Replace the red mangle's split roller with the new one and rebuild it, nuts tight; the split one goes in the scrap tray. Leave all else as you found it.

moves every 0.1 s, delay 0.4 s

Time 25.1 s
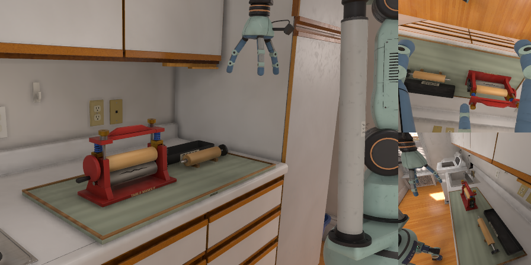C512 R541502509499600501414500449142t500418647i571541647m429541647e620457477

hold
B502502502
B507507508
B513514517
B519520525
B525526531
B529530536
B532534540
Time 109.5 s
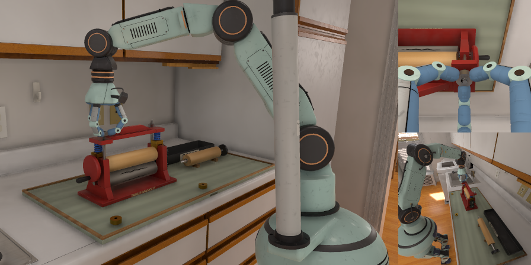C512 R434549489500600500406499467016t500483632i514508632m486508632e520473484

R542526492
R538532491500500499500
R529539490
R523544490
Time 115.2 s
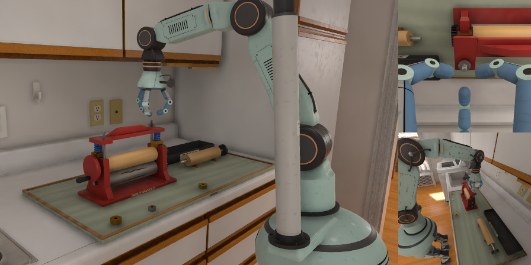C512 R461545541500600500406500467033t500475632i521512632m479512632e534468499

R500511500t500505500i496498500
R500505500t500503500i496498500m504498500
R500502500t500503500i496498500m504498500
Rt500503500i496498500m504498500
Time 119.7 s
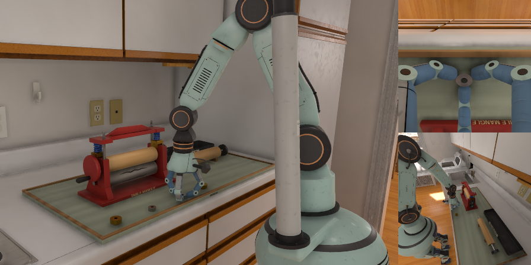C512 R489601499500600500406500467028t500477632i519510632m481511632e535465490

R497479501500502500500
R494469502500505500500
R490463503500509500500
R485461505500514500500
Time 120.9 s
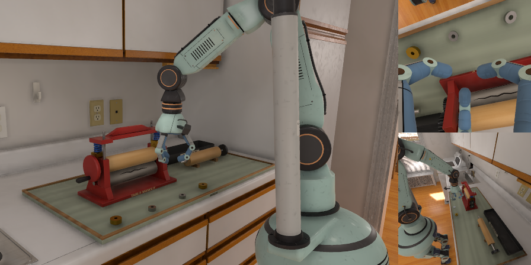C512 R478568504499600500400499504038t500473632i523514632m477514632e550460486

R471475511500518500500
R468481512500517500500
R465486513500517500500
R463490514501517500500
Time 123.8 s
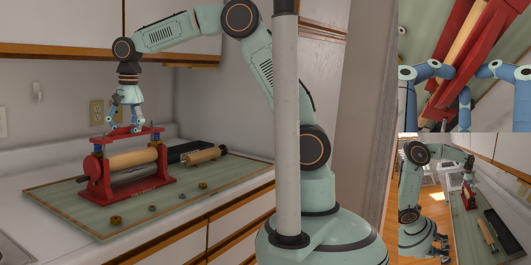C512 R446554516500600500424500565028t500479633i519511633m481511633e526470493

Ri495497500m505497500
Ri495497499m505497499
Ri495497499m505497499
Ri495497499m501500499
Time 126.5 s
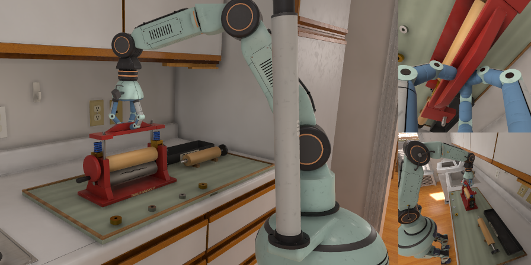C512 R445550516500600500424500565008t500480633i505505632m494506632e527470492

R500487500
R500489500
R500492500
hold
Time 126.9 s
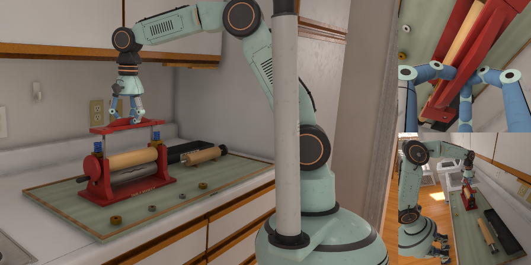C512 R446545516500600500424500565008t500480633i505505632m494506632e528469492

hold
hold
R506498495
R512496490
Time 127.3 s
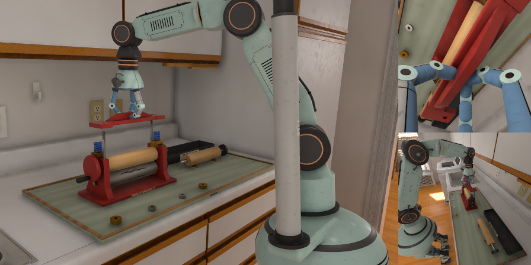C512 R445543516500600500424500565008t500480633i505505632m494506632e528469492

R521492483
R528493477
R534499472
R535507470
R530520475
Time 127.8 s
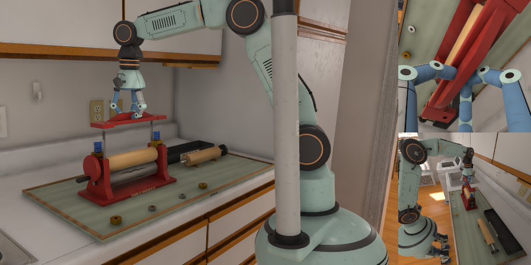C512 R449542513499600500424500565008t500480633i505505632m494506632e533466490

R523532481
R512542490
R504546497
R501548500
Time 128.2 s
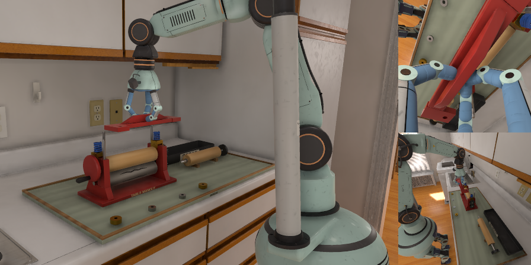C512 R463544501499600500424499565008t500480633i505505632m494506632e547461485

R500548500
R500547500
R500547500500501500500
R501544500
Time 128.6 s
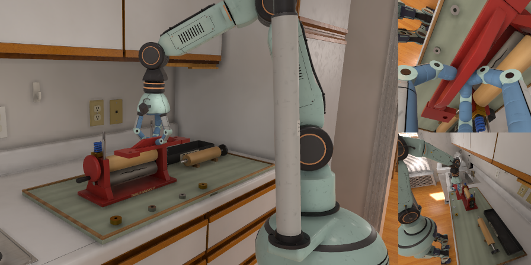C512 R467563497499600500424500565008t500480633i505505632m494506632e543462486

R501537500
R501527500
R500518500
R500510500
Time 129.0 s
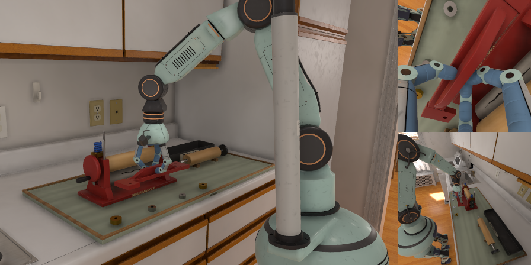C512 R467585497500600500425500566008t500480633i505505632m494506632e532467488

R501507500
R500503500
hold
hold
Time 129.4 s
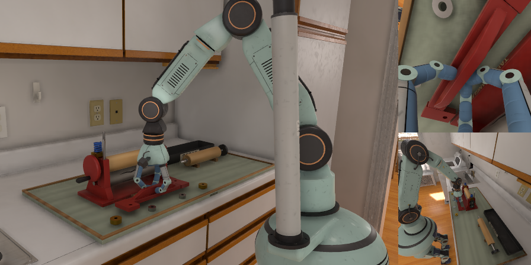C512 R467595497500600500425500566008t500480633i505505632m494506632e526470489

R500501500t500512493i487491488m513491489
Rt500504498i495497497m505497497
Rt500499500i501500500m499500500
Rt500497500i503502500m497502500
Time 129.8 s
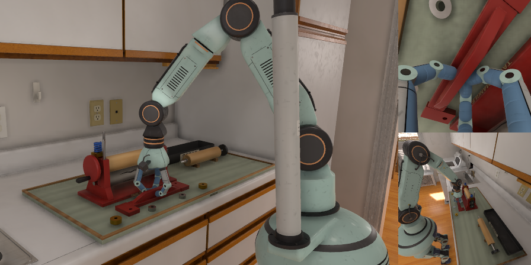C512 R467597497499600500425500566008t500480633i505505632m494505632e525470489

Rt500495500i504503500m496503500
Rt500486501i516508500m485508500
Rt500486500
Rt500488500i513505500m488505501
R500499500t500499499
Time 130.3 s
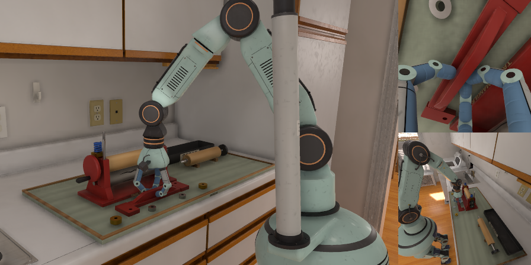C512 R467597497500600500425500566012t500478633i507506633m492506632e525470489

R500493500t500508499
R499484500500499500500t500508500i501500500m500499500
R497473499500498500500t500506500i499500500
R494465498500495500500
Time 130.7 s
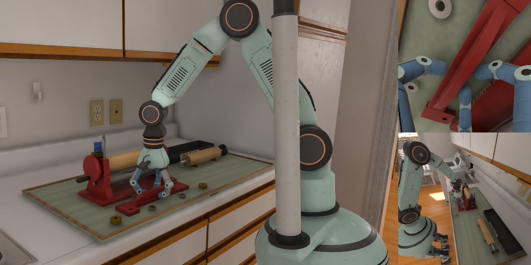C512 R467597497500600500425500566042t500463633i521513633m478513633e525470489

R488462496500489500500t500502499i498499499m502499499
R483462494500485500500t500505498i494496497m506497497
R481462493500483500500t500502500i500499500m500501500
R480461493500482500500i502501501m498501501
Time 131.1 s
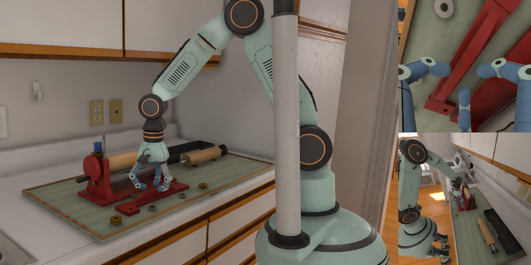C512 R467589497500600500423500564038t500472633i523513633m477513633e531467488

R480462493500481500500
R479463493500481500500
R479463493500482499500
R480464493500482499500
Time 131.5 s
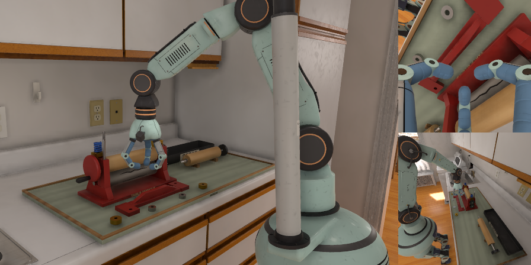C512 R459572494499600500411499545032t500475632i520511632m480512632e534465486

R479468494500482500500
R478474496500482501500
R476483498500483500500
R474492501500483500500
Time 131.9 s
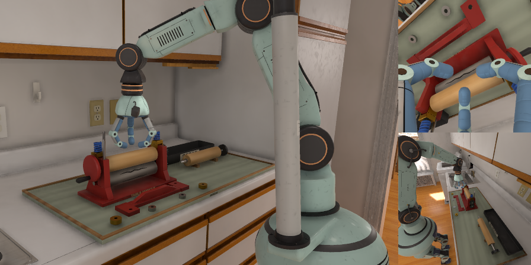C512 R452557492500600500402500522036t500474632i523513633m478513633e533466485

R471503504500482500500
R471510506500483500500
R476512506500487500500
R484511504500491501500
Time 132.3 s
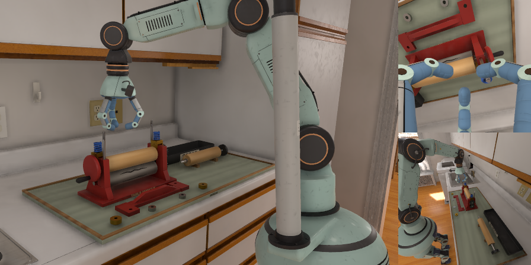C512 R441545490500600500400500491036t500474632i523513633m478513633e525470484

R492506502
R498502501
R500500500500500500500
hold
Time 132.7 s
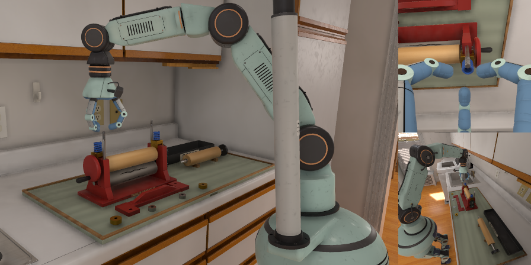C512 R430549493501600500405501469036t500474632i523513633m478513633e515477485

hold
R501508500
R501517500
R500522500
R500523500t500505500i496497500m505498500
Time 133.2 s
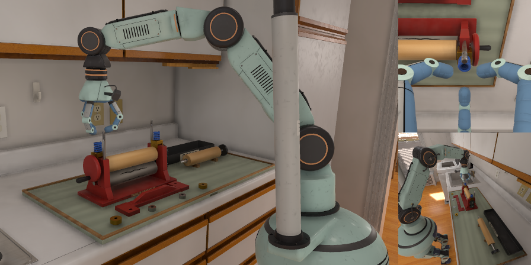C512 R428550493500600500406500467036t500474632i523513633m478513633e514477485

R500519500
R500513500t500505500i495497500m505497500
R500506500t500503500i495498500m505497500
Rt500503500i495498500m504497500
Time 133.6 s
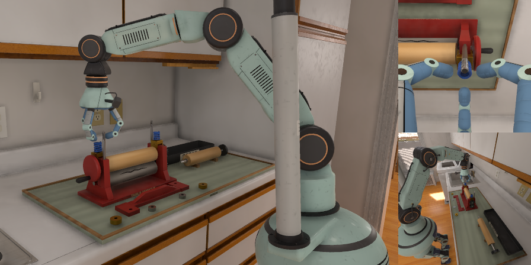C512 R428556493500600500406500467036t500474632i523513633m478513633e513478485

Rt500503500i495497500m505497500
Rt500503500i495497500m501500500
Rt500500499i498499498m503499498
Rt500502498i495497496m505497496
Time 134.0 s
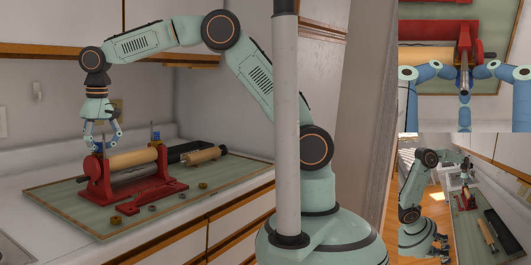C512 R428562493500600500406500467023t500480633i517510633m484510633e512479485

R500499500t500502497m506496495
R500494500m505497497
R500487500
R500482500
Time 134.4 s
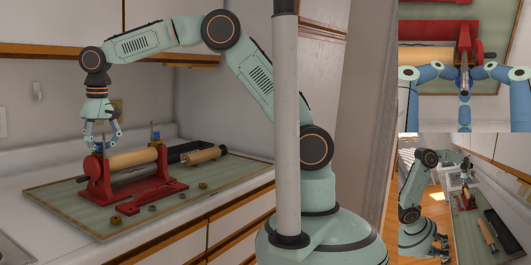C512 R428562493500600500406500467020t500481633i515509633m485509633e512479485

R500477500
R500469497t500503499
R499464491
R498478475i495497497
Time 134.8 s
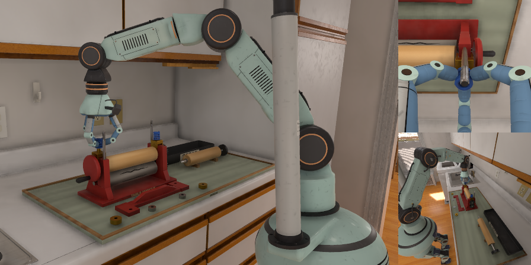C512 R428557493500600500406500467019t500481632i515508632m486508632e513478485

R497499460m505497497
R498517454t500504498i494497496m506497496
R500528457i494496496
R504536464
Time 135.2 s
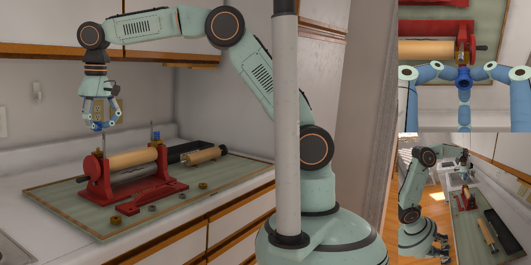C512 R428545488500600500406500467019t500481632i515508632m486508632e515477483

R506541470
R509544476
R510546480
R511547482
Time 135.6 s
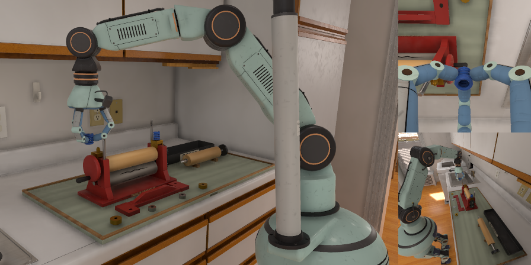C512 R428556469500600501406500467018t500481632i515508632m486508632e513478476

R510548484
R508545488
R505541493
R503531496
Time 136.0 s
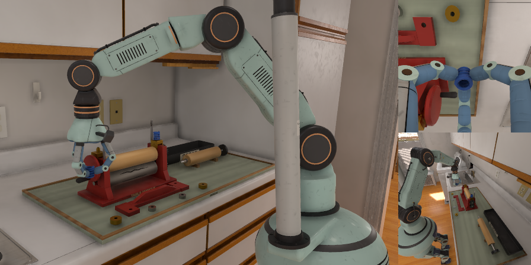C512 R432576460500600500406500467018t500481632i515508632m486508632e511480473

R501521499
R500514500
R500510500
R500505500
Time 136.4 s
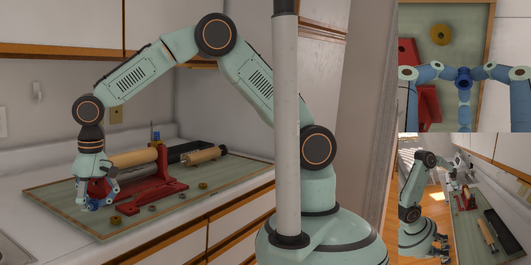C512 R434594456500600500406500467018t500481632i515508632m486508632e506484470

hold
hold
Rt500502499i497498498m503498499
Rt500501500i499500500m501500500
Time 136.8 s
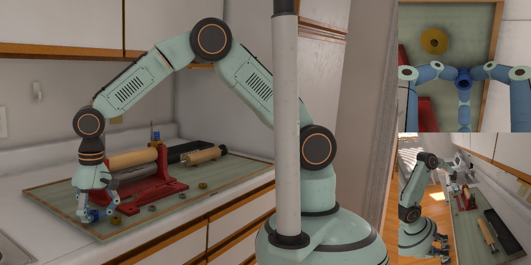C512 R434598456500600500406500467018t500481632i515508632m486508632e504486470

Rt500498500i502501500m498501500
Rt500495500i504502500m496502500
Rt500492500i507504500m492504500
Ri507504500m493504500
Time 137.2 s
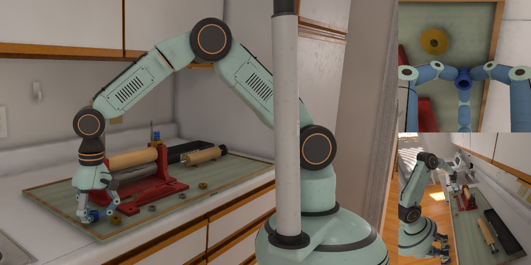C512 R434598456500600500406500467019t500481632i515508632m485508632e504486470

Rt500497500i504503500
hold
Rm500501500
hold
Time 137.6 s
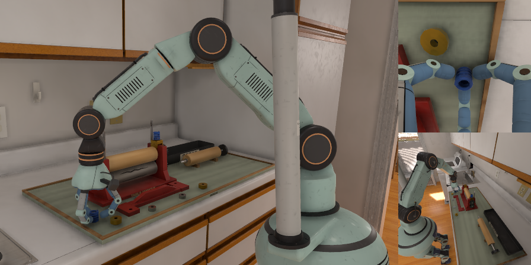C512 R434598456500600500406500467033t500474632i521512632m479511632e504486470

R500496500
R500489500
R500480500t500505500i496498500m504497500
R500470501
R499462505i496498500m504497500
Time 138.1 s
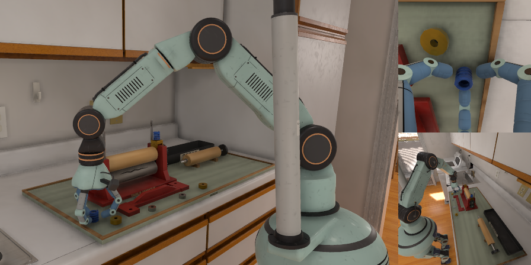C512 R434598456500600500406500467036t500473632i522513632m478513632e504486470

R498455510t500503500i496497500m504498500
R497454515
R497456519t500503500
R496457522t500499500i499499499m501499499
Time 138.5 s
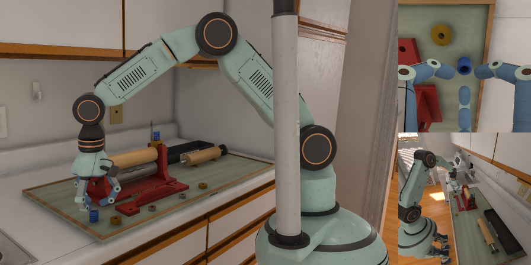C512 R434585457500600500406500467028t500478632i519511632m481511632e509481471

R495457523t500502499i496498498m504497498
R495458526t500499500i499500500m501499500
R495461529t500502499i497498498m503498498
R494468534t500499501i501501501m499501501
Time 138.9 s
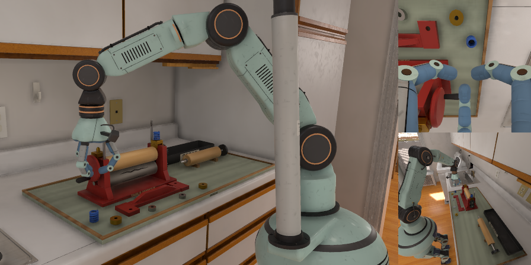C512 R433566465500600500406500467022t500480632i516509632m484509632e515476475

R493476540t500502500i498499500m502499500
R493490541t500503499i496498498m504498498
R494507535t500501501i501501501m499501501
R496517523t500500501
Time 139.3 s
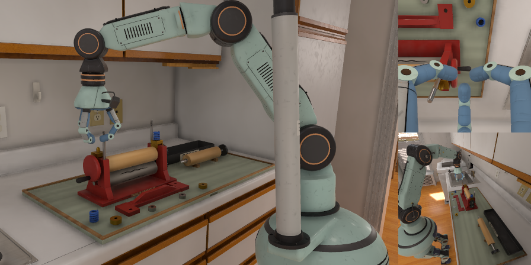C512 R431549477500600500406500467018t500481632i514508631m486508631e517475480

R498518510
R500513503i502501501m498501501
R500506500
hold
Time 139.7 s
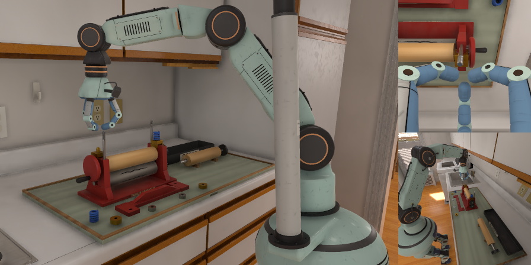C512 R429549492500600500406500467017t500482632i514508632m486508632e514477485

hold
R500508500
R500517500
R500523500
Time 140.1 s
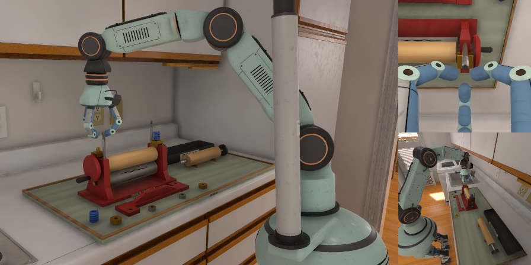C512 R429553493500600500406500467020t500482633i515509632m485509632e514478485

R500523500t500505500i496497500m504498500
R500519500
R500512500t500505500i496497500m504498500
R500506500t500504500i495498500m504497500
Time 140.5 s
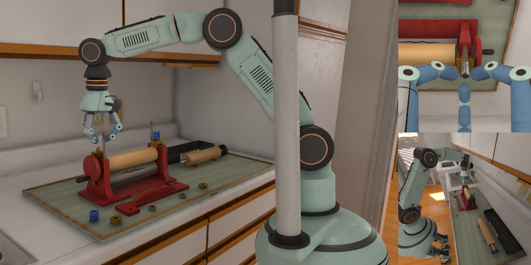C512 R428559493500600500406500467020t500482633i515509632m485509632e513478485

Rt500504500i496498500m504497500
Rt500501499i498499499m502499499
Rt500504496i494496494m507496494
Rt500507493i489494490m511494490
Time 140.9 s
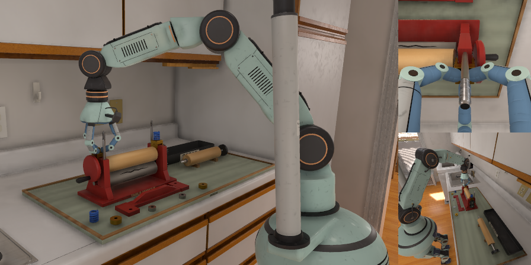C512 R428564493500600500406500467010t500488632i511506632m489507632e512479486

Rt500508494i488493490m512493490
R500500499i489494492m511494492
R500494500
R500488500
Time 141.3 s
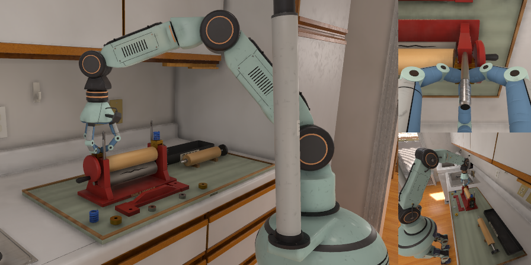C512 R428565493500600500406500467007t500489631i510505631m490506631e512479486

R500483500
R500481500
R500475500
R500467500
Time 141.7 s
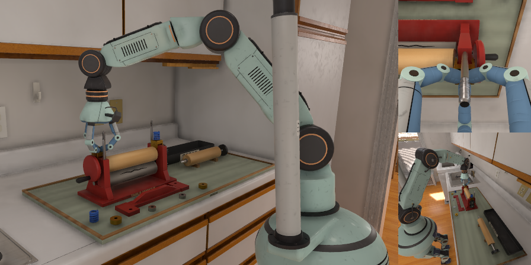C512 R428563493500600500406500467007t500489631i510505631m490506631e512479485

R500458499
R501454495
R505465481
R510483467
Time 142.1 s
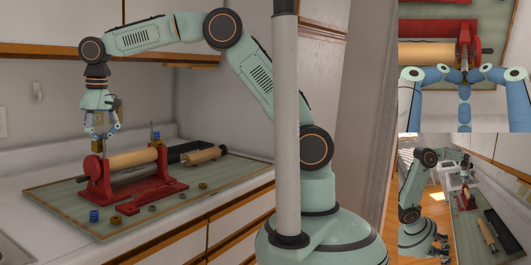C512 R428552493500600500406500467007t500489631i510505631m490506631e514477485

R513506461
R514525463
R513539472
R512545481
